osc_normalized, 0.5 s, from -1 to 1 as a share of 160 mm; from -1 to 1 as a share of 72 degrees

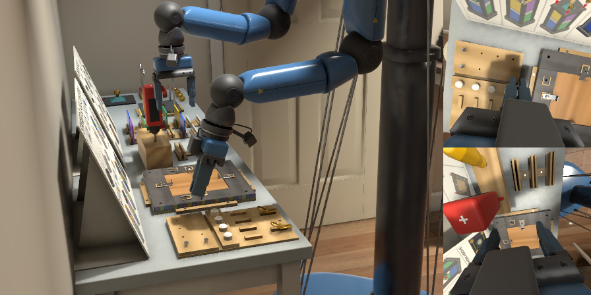R 495 -27 186, -1 -1 -100, -99 -16 1, 76. L 467 292 73, 34 5 -94, 13 -99 -1, 8. Base. Camera 525 1508 585, -9 -94 -33, -99 11 -5

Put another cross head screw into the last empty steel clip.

[0.288, 0.029, 0.003, 0.001, -0.003, 0.000, -0.61, -0.351, -0.776, -0.006, 0.000, 0.000, 0.000, 1.00, 0.002, -0.001, 0.000]
